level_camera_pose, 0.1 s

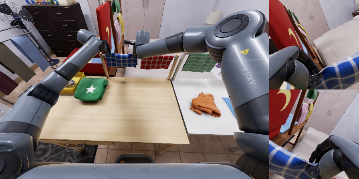R -1 362 656, -18 96 21, 9 -20 98, 9, tips 17 35 123, 25 58 124, 6 63 124, -14 62 121. L -197 360 663, 21 96 20, 0 20 -98, 4, tips 17 -38 122, 24 -56 123, 6 -60 124, -14 -61 120. Base. Head 0 50. Camera 1400, 0 77 64, 100 0 0
R500591414482596521509480598009t500500500i500500500m500500500r500500500 L451590416521596520500520402004t500500500i500500500m500500500r500500500 B500500500 E500500

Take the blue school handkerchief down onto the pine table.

R500590414482596521509480598002t500506498i500497500m500499500 L451590416521596520500520402000t501495498i500502500m500502500r500499501
